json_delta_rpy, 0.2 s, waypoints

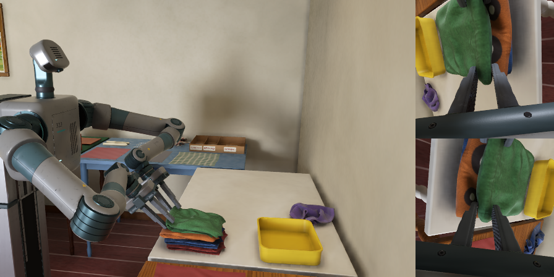R 530 -59 881, 66 16 -73, 74 0 67, 26. L 531 64 880, 66 -15 -73, -74 0 -67, 26. Base. Camera 797 -1230 1472, -10 97 -22, 99 11 2

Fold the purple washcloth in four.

{"right": {"position": {"x": -14.9, "y": -1.6, "z": 10.0}, "rotation": {"roll": -0.1, "pitch": 4.7, "yaw": 0.0}}, "left": {"position": {"x": -19.9, "y": -2.2, "z": 10.0}, "rotation": {"roll": -0.1, "pitch": 0.2, "yaw": 0.0}}, "base": {"forward": -0.2, "left": -0.7, "turn_left": 0.0}}
